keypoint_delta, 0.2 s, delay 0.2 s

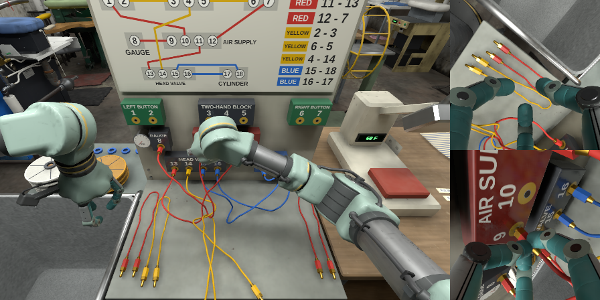R -67 439 516, -24 70 68, -24 63 -74, 0, tips 0 0 140, 11 5 146, -10 5 146. L -286 432 295, -13 99 5, -93 -14 34, 27, tips 0 22 147, 18 -11 146, -18 -10 146. Base. Head 0 40. Camera 1532, 0 65 76, 100 0 0

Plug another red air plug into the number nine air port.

R495521489526427552508476532t500514490i467483471m532483471 L500500500496500502504501499t500501500i501500500m500500500 B500500500
